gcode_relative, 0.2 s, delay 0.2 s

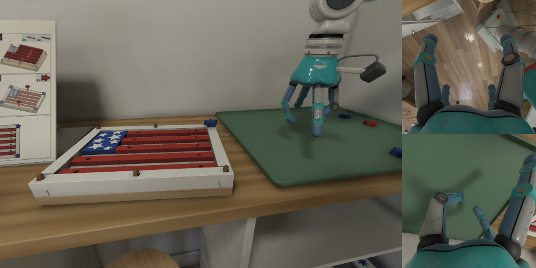R 304 -458 71, 1 0 -100, 82 57 1, 28, tips 0 -21 123, 96 0 109, 0 21 123, -93 0 112. L 332 248 203, 0 0 -100, 0 -100 0, 126, tips 0 73 123, 73 0 123, 0 -73 123, -73 0 123. Base. Head -38 24. Camera 149 -57 202, 72 -56 -41, -62 -79 0

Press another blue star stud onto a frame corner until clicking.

T1 G91 G1 X-35.4 Y-32.6 Z-3.9 A0.0 B-0.1 C-6.0 S28.0
